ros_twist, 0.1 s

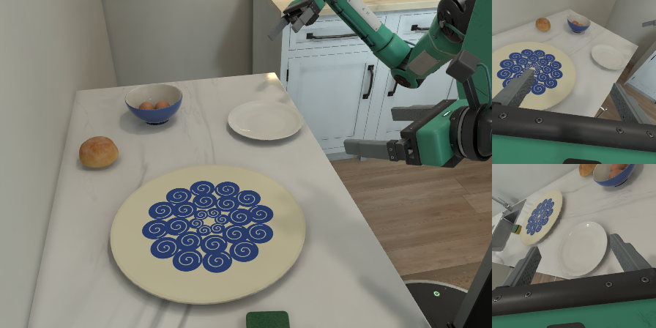R 406 -531 198, 72 55 -42, 35 -81 -47, 100. L 445 91 275, 47 -79 -40, -85 -53 4, 110. Camera 746 587 619, -17 -79 -60, -98 21 0

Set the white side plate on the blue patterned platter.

right_twist: {linear: {x: -0.027, y: 0.014, z: -0.096}, angular: {x: 0.44, y: 0.54, z: -0.17}}
right_gripper: {position: 0.060}
left_twist: {linear: {x: 0.000, y: 0.000, z: 0.000}, angular: {x: 0.00, y: 0.00, z: 0.00}}
left_gripper: {position: 0.110}
